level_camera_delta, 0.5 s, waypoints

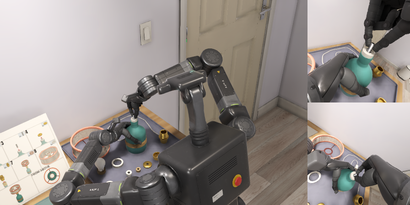R -121 960 1252, -1 100 -1, -58 1 81, 0, tips 13 38 124, 16 56 125, 7 45 63, -10 42 57, -22 42 51. L -113 1076 1253, 81 57 15, 18 1 -98, 96, tips 16 9 122, 21 -105 124, 4 -99 126, -12 -100 122, -28 -99 105. Base. Camera 1910, -2 58 81, 100 3 0

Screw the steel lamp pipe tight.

R499499500501626498501t504515494i502486494m500500500r501499501l500500500 L500500500498500501485t499498500i499503501m500506500r500503501l500500500 B500500500
